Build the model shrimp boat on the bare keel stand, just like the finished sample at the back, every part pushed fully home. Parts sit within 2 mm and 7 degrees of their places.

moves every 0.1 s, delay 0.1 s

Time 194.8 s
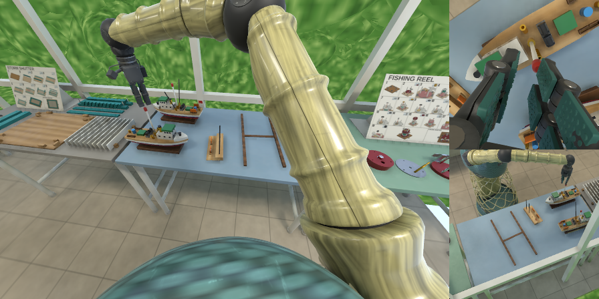C545 R410578405499600500443499582022e512506345

R550504495500506500500e548481500
R550506495499506500500
R550508495499506500500
R550508496500507500500
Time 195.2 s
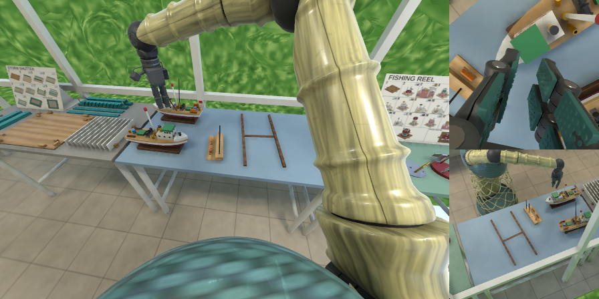C545 R435581402498600501451499587022e538496344

R550509495500507500500e543490495
R549509495499506500500e543493496
R550511496499506500500e541493494
R549511496500507500500e540494492
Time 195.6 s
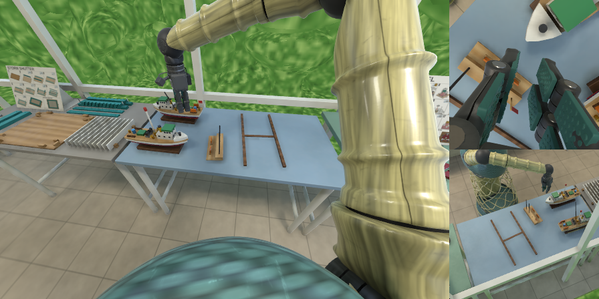C545 R458585400497600501460498592022e558491341

R549512495500507500500e539496492
R548513496500506500500e538497492
R547517496499506500500e536500493
R543520496499505499500e532502494
